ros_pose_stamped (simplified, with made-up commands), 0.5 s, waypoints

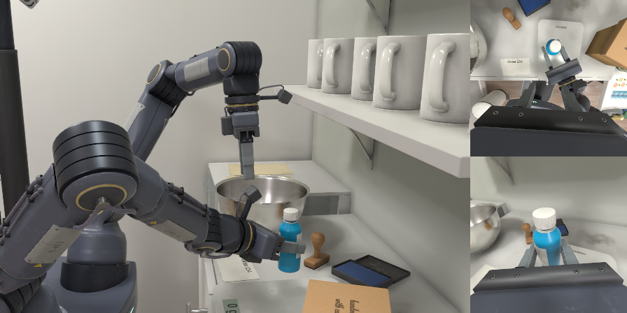R 528 73 128, 71 62 -34, 66 -76 0, 44. L 435 70 281, 9 -8 -99, 21 -97 9, 52. Camera 531 -839 526, -13 96 -23, 99 13 1
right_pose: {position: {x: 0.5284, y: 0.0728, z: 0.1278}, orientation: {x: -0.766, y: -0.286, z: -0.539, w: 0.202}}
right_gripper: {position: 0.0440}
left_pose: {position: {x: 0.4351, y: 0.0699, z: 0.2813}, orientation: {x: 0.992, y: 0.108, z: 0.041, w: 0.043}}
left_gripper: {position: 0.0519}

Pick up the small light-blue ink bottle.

right_pose: {position: {x: 0.4473, y: 0.0630, z: 0.1261}, orientation: {x: -0.736, y: -0.358, z: -0.516, w: 0.252}}
right_gripper: {position: 0.0385}
left_pose: {position: {x: 0.4395, y: 0.0601, z: 0.2532}, orientation: {x: 0.997, y: -0.074, z: 0.009, w: 0.006}}
